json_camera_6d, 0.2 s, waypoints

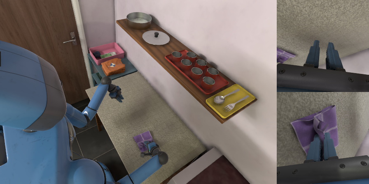R 57 377 1157, -38 -8 92, -24 -95 -18, 11. L -141 62 1293, 40 62 68, 34 -79 52, 20. Base. Camera 1147, 7 -66 -75
{"right": {"position": [0.057, 0.377, 1.157], "rotation": [-0.894, 0.287, -0.345, -0.236, -0.954, -0.183], "gripper": 0.011}, "left": {"position": [-0.141, 0.062, 1.293], "rotation": [-0.851, -0.024, 0.525, 0.341, -0.785, 0.516], "gripper": 0.020}, "base": [0.000, 0.000, 0.000]}

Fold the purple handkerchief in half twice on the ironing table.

{"right": {"position": [0.059, 0.385, 1.154], "rotation": [-0.893, 0.285, -0.347, -0.224, -0.953, -0.206], "gripper": 0.007}, "left": {"position": [-0.141, 0.062, 1.293], "rotation": [-0.851, -0.024, 0.525, 0.341, -0.785, 0.517], "gripper": 0.020}, "base": [0.000, 0.000, 0.000]}
